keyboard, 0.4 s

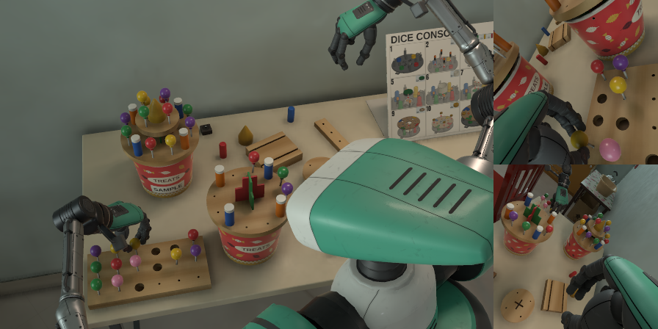R 231 769 1029, 1 100 0, -98 1 -21, 22, tips 15 28 125, 24 65 126, 7 65 126, -10 40 66, -22 40 59. L -256 1056 745, 0 100 0, -63 0 -77, 19, tips 15 -28 124, 24 -62 125, 6 -63 125, -10 -40 63, -21 -39 57. Base. Camera 1126, 0 73 68, 100 0 0

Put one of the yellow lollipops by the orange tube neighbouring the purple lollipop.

L> d25 r40 s19 e6 x16 thumb 0 -5 -1 index 0 3 -1 middle 0 4 -1 ring 0 0 -3 little 0 0 -3
